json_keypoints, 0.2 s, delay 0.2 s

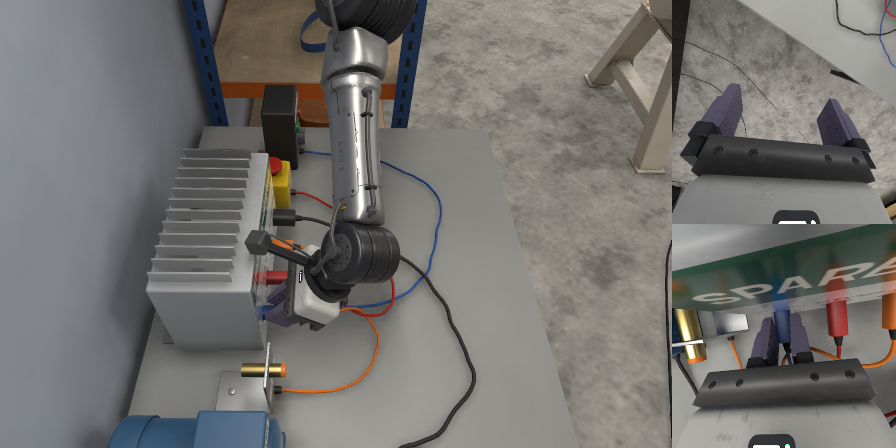R 273 -583 947, 0 -61 -79, -100 0 0, 18. L 479 -50 1307, 11 -30 -95, -95 -32 -1, 94. Camera 622 -512 1569, -63 1 -78, 0 100 1
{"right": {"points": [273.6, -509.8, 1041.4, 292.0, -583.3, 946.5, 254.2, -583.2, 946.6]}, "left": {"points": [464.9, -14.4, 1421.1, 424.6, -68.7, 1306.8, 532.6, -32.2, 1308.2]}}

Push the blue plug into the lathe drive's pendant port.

{"right": {"points": [273.3, -517.7, 1042.4, 282.6, -593.0, 948.9, 262.6, -592.8, 948.9]}, "left": {"points": [465.0, -18.4, 1421.3, 424.7, -73.1, 1307.2, 532.7, -36.6, 1308.5]}}
